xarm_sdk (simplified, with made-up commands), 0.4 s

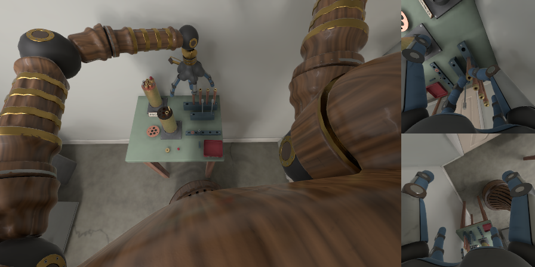R 108 -751 427, 0 0 -100, 0 100 0, 195, tips 0 -110 179, 109 0 179, 0 109 179, -109 0 179. L 642 -198 181, -2 0 -100, 100 -8 -2, 9, tips 0 15 177, 115 0 177, 0 -14 178, -115 0 177. Base. Camera 94 -28 829, 39 -16 -91, -37 -93 0
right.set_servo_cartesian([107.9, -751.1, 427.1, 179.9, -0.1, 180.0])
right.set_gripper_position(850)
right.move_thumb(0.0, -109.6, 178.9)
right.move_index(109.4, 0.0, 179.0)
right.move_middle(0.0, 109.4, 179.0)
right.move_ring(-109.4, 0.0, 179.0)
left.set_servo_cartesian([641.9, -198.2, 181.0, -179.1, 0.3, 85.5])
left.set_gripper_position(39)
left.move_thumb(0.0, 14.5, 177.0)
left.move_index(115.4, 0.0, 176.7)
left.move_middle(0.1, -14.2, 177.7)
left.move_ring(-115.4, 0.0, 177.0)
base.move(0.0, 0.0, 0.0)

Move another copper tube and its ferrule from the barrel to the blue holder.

right.set_servo_cartesian([108.1, -751.3, 427.1, 179.9, 0.0, 180.0])
left.set_servo_cartesian([641.7, -197.8, 180.1, -179.1, 0.3, 85.5])
left.set_gripper_position(53)
left.move_thumb(0.0, 16.7, 177.2)
left.move_index(115.7, 0.0, 176.4)
left.move_middle(0.1, -15.4, 177.8)
left.move_ring(-115.1, 0.0, 177.2)
base.move(0.0, -0.1, 0.0)
